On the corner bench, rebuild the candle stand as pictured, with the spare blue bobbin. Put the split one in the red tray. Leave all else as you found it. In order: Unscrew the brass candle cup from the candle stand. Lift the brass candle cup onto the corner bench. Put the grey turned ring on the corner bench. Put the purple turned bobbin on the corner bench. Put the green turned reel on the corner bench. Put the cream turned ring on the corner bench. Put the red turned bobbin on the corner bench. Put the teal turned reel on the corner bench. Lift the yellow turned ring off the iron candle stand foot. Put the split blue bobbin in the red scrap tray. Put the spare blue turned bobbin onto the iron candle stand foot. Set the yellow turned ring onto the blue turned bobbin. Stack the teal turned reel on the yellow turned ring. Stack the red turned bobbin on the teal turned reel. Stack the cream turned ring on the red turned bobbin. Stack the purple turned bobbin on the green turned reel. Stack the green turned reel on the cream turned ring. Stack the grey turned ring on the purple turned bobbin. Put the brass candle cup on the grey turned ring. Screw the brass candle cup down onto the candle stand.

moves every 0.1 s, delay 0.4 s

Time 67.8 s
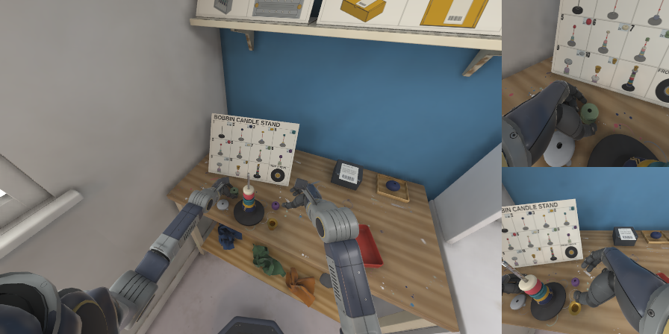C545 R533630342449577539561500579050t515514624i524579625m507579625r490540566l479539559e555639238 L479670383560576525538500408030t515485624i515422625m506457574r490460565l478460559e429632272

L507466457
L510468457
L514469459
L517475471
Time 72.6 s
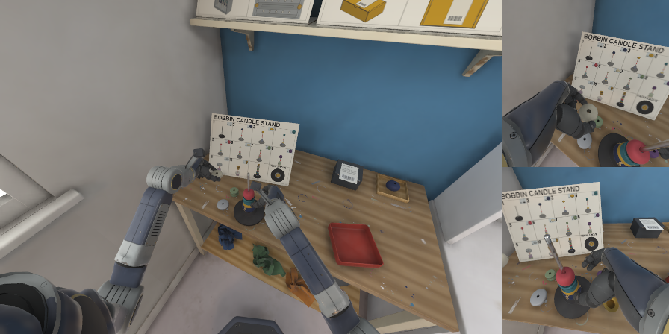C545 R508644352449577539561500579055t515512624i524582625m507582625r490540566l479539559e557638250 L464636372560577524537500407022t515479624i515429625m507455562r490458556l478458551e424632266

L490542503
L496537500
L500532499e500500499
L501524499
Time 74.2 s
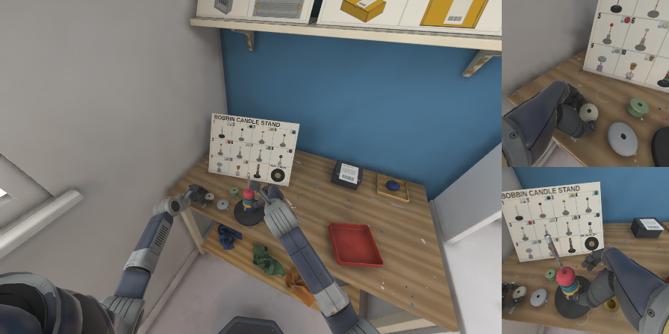C545 R507644353449577539561500579055t515512624i524582625m507582625r490540566l479539559e556637252 L452676378560577524537500407022t516479624i515429626m507455562r490457556l478458551e426634263

R494500504t500504500 Lt500502500i500497500
R498500501t500499500 Lt500503500i500496500
R500500499t500499500 Lt500504500i500495500
Rt500503500i500496500m500496500 Lt499507500i499492500m500501505r500502503l501502502
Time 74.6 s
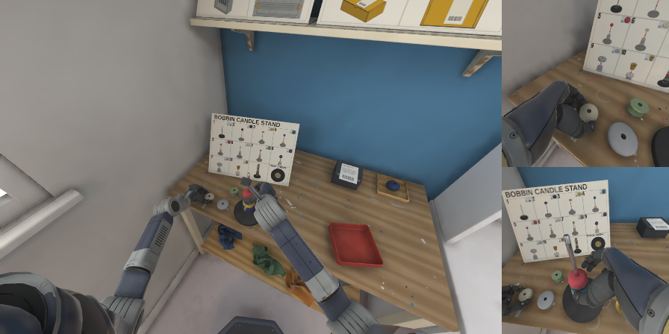C545 R500646358449577539561500579049t515515624i524579625m507580625r490540566l479539559e555635259 L452676378560577524537500407023t516480625i515429626m507455562r490457556l478458551e426634262

Rt500505500i500495500m500495500 Li500492500m500502507r500503504l500501503
Ri500495500m500495500 L500500499t499505500i500493500m500502507r500500505l501502505
Rt500504500i500495500m500495500 Lt499503500m500500506r500500504l500501503
Rt500499500i500495500m500495500 Li499497500m500500505r500500502l501502503
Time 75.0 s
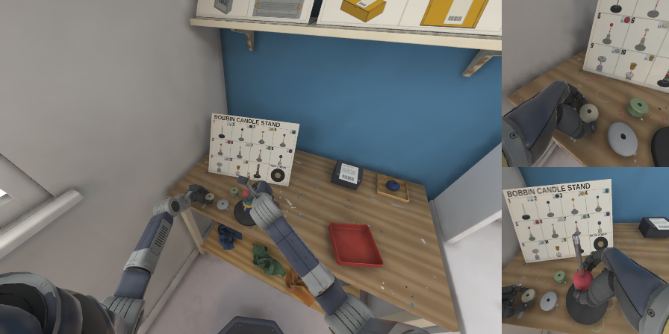C545 R499646359449577539561500579047t515516624i524578625m507578625r490541566l479539559e555635260 L452676378560577524537500407028t516484624i516425626m507455563r490457556l478458551e426634262

Rt500499500i500498500m500495500 Lt498499500i499500500r500501504l500501504
Rt500502500m499500500 Lt499495500i500504500
Rt501509499i499499500m500500499r500500499 Lt499490499i500509499m500500498r500500501l500499500
Rt501513498i499496499m500498499r500500497l501500498 Lt500487499i501512499m500500497r500500497l501499497
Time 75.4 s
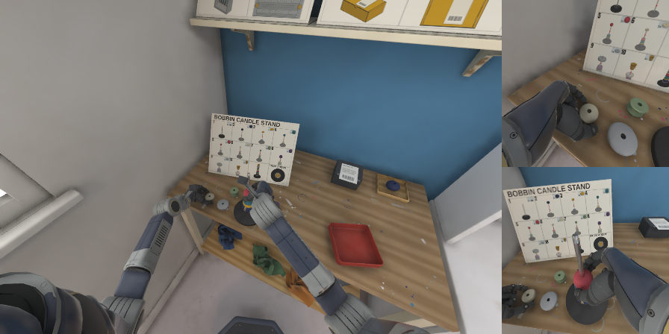C545 R499646359449577539561500579037t515520625i524572625m507571625r490541566l479539559e555635260 L452676378560577524537500407035t516488625i516418626m507457572r490459562l478460556e426634262

Rt501513498i499494499m500495499 Li501509499m500500497
Rt501511498m500495499r500500497l501500497 L500498499t499497500i500502500m500500497r500500497l501499498
Rt501512498i499493499m500494499r500500497 L498491498t499501500i499497500m500500497r500500497l500500498
Rm500494498l500500497 L496481497m500499498r500499499l500500499
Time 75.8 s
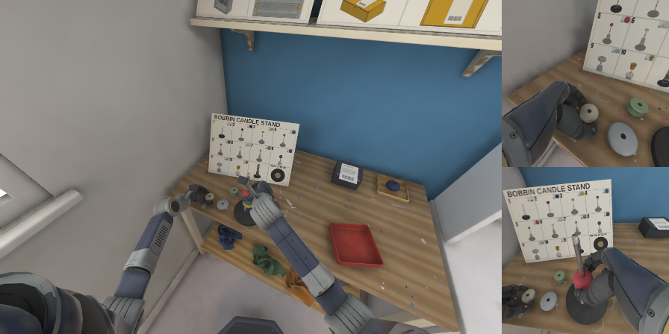C545 R499646359449577539561500579035t515521625i524571626m506570625r490541565l479539559e555635260 L452676378560577524537500407026t516482624i516425625m507457573r490460565l478461558e426634262

Rr500500497 L494470495i499500500m500500501r500500501l500500501
L496464492t500506500i500496500m500500502r500500502l500500502
Rr500501497l500501498 L510467484t500506500i500495500m500500503r500500502
L525475476t500507500i500494500m500500503r500500502l500501502
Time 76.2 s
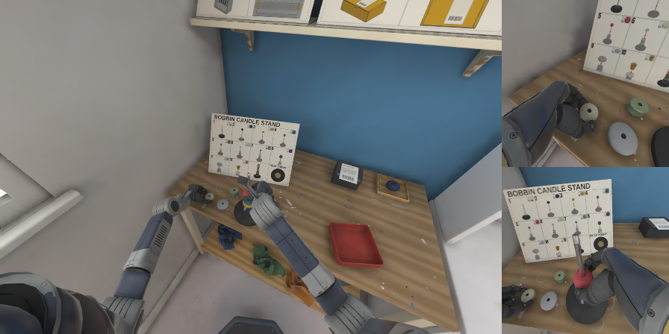C545 R499646359449577539561500579033t515521625i524570626m506569625r490541562l479539556e555635259 L451674377560577524537500407023t515479624i515426625m507457569r490460561l479460555e426634261

R501499499 L535483472t500505500i500495500m500500504r500500502l501501503
R501496499t500512498r499501498l500501499 L540488471t500504500r500500502l500500502
R501488499 L542490471r500500502
R501478499 L541490472l500500501
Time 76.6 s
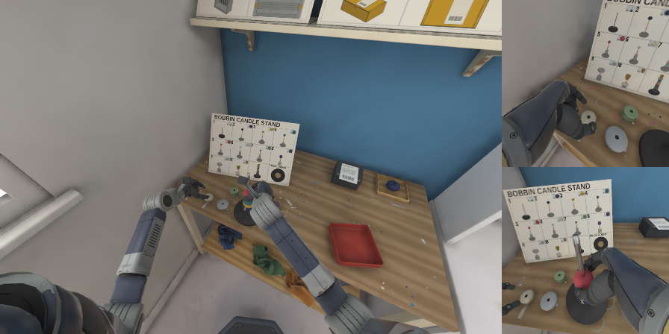C545 R499646359449577539561500579033t515521625i524570626m506569625r491541558l479540553e555635259 L453660372560577524538500407030t515484624i515421625m507456571r490459563l478460557e430636256

R501467499m500495499r500501499l500501499 L541491476
R501458499 L541492483
R501454499 L534496493
R501454500 L523498501
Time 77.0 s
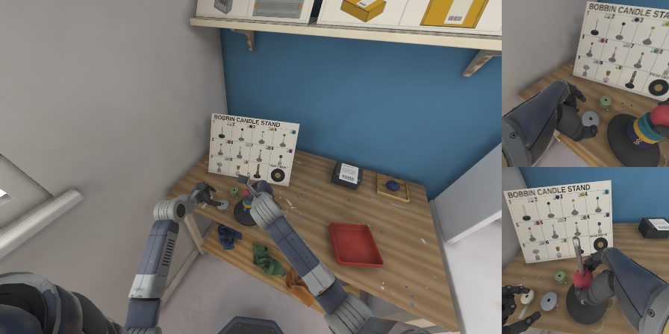C545 R499642359449577539561500579033t515521625i524570626m506569625r490542556l478541552e555634261 L470655359559577524538500407037t515489624i515417625m507457574r490460565l478461559e443639246

R500455500 L512499502
R502458499e497483527
R507464498
R515471497
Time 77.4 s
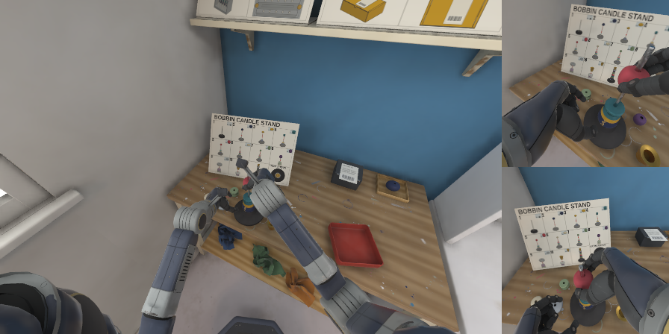C545 R499625359449577539561500579033t515521625i524570626m506569625r490543556l478542551e553630272 L485652354559577524538500407037t515489624i515417625m507457574r490460566l478461560e443639246

R529485495
R541500494
R543516493
R539528494
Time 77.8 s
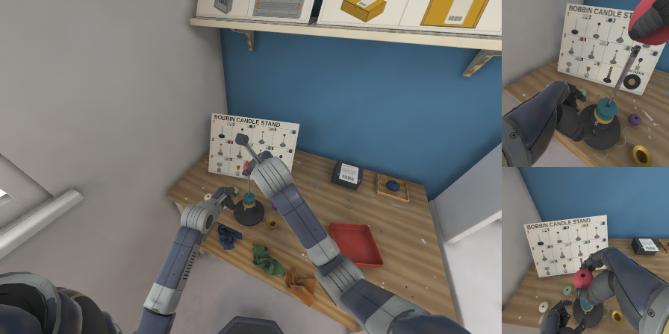C545 R501608358449577539561500579033t515521625i524570626m506569626r490543556l478542551e553624280 L487652354560577524537500407037t515489624i515417625m507457574r490460566l478461560e443639246

R531538495
R525544496
R522547496
R522548496
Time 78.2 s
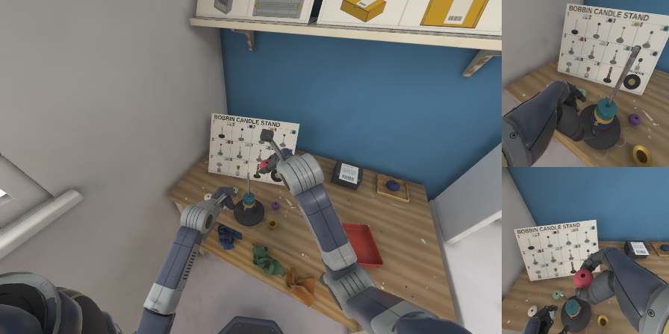C545 R518610356449577539561500579033t515521625i524570626m506569626r490543556l478542551e559631269 L487652354560577524537500407037t515489624i515417625m507457574r490460566l478461560e443639246

R522548496
R522548495
R522547496
R519546496
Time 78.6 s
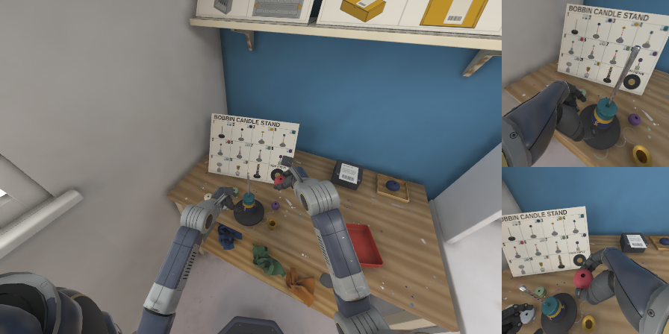C545 R529630355449577539561500579033t515521625i524570626m506569626r490543556l478542551e558637250 L487652354560577524537500407037t515489624i515417625m507457574r490460566l478461560e443639246

R513544497
R507541498
R504535499
R501530499
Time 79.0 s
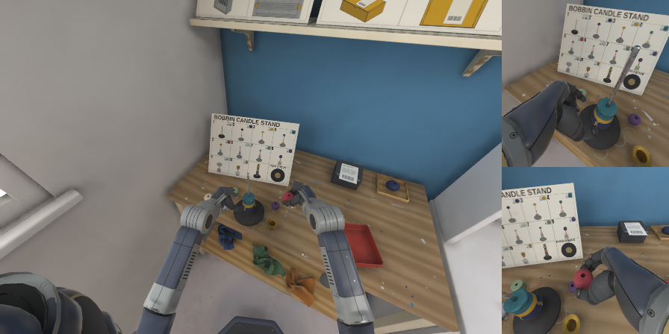C545 R538651353449577539561500579033t515521625i524570626m506569626r490543556l478542551e555639237 L487652355560577524537500407037t515489624i515417625m507457574r490460566l478461560e443639246

R500522499
R500515498
R500507498
hold
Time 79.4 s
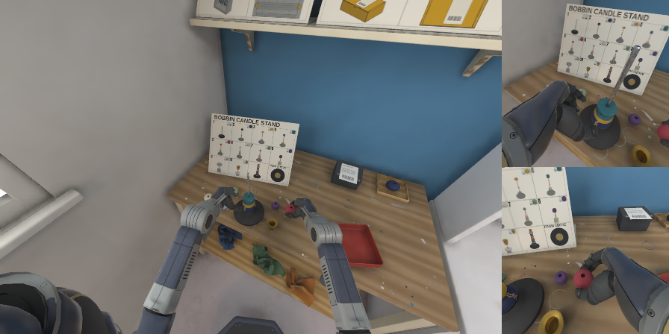C545 R541668353449577539561500579033t515521625i524570626m506569626r490543556l478542551e553639233 L487652355560577524537500407037t515489624i515417625m507457574r490460566l478461560e443639246

R500500499
hold
Rt501509499i500496499m500496499 L501500500
Rt500503500i500499500m500499500 L506500502
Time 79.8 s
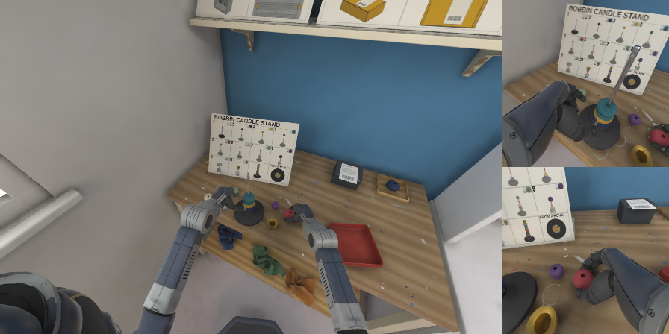C545 R541674353449577539561500579033t515521625i524570626m506569625r490543556l478542551e553639233 L487652355560577524537500407037t515489624i515417625m507457574r490460566l478461560e443639246

Rt500499500i500501500m500501500 L511501504e487499513
Rt500498500i500502500m500502500 L516502506
R500499499t500497500i500503500m500504500 L518502508t500496500i500503500
R502492498t500497500i500504500m500505500 L518502507t500495500i500505500m500500499l500500499
R504483497t500493500i500509500m500511500r500500503l500498504 L514501505t500497500i500503500m499500500l501500500
